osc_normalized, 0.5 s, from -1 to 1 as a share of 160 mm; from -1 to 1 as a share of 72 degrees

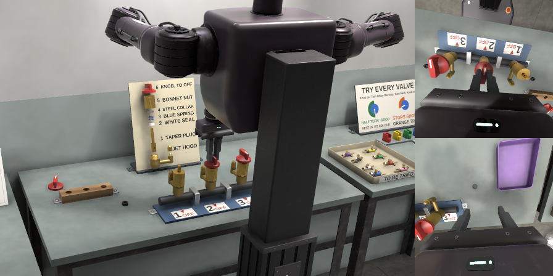R 305 -277 155, 0 0 -100, 0 -100 0, 64. L 264 4 159, 0 0 -100, -6 100 0, 12. Base. Camera -1121 741 896, 82 -42 -40, -43 -90 6

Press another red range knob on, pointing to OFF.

[0.000, 0.000, 0.000, 0.000, 0.000, 0.000, -0.17, -0.005, 0.000, 0.039, 0.000, 0.000, 0.000, 1.00, 0.000, 0.000, 0.000]
